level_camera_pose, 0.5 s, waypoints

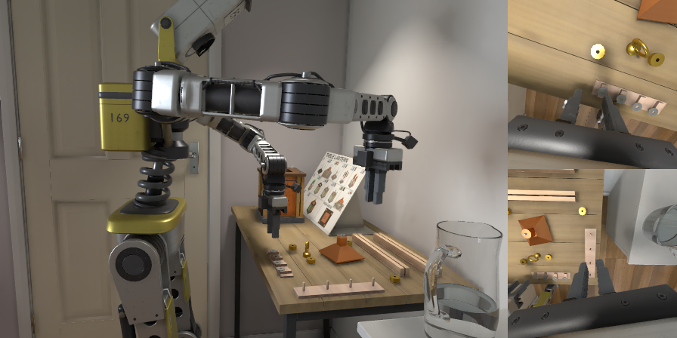R 288 184 832, 0 100 0, 42 0 -91, 16. L 66 352 1076, 0 100 0, 27 1 -96, 35. Base. Camera 1199, 0 14 99, 100 -2 0
R572546458500600500542500409016 L517588519500600500527501404035 B500500500

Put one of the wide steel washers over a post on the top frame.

L517591513500600500519500402032
